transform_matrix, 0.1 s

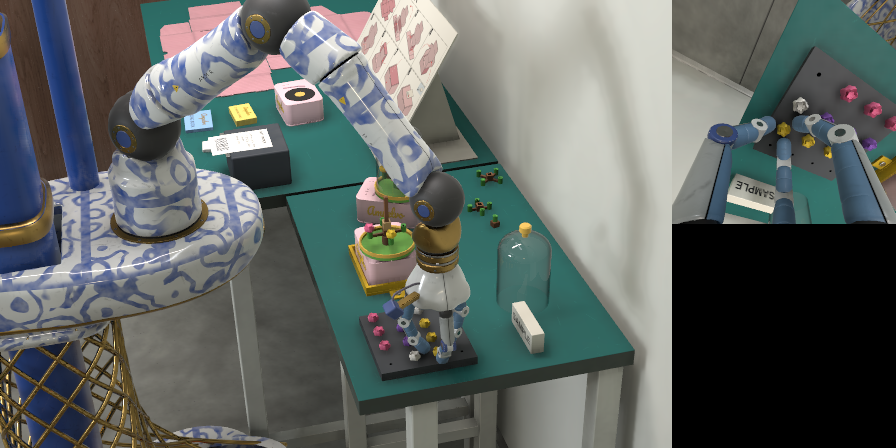R 434 -342 31, 0 1 -100, -2 100 1, 23, tips 0 -20 146, 17 10 147, -17 9 147. Base. Camera 88 -1597 1053, 14 84 -53, 98 -19 -5
matrix: -1.000 -0.021 0.002 0.434 -0.021 1.000 0.006 -0.342 -0.002 0.006 -1.000 0.031; gripper: 0.023; thumb: 0.000 -0.020 0.146; index: 0.017 0.010 0.147; middle: -0.017 0.009 0.147
base: 0.000 0.000 0.000

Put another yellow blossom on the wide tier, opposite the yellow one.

matrix: -1.000 -0.021 0.002 0.434 -0.021 1.000 0.006 -0.342 -0.003 0.006 -1.000 0.031; gripper: 0.015; thumb: 0.000 -0.014 0.146; index: 0.012 0.007 0.147; middle: -0.013 0.007 0.147
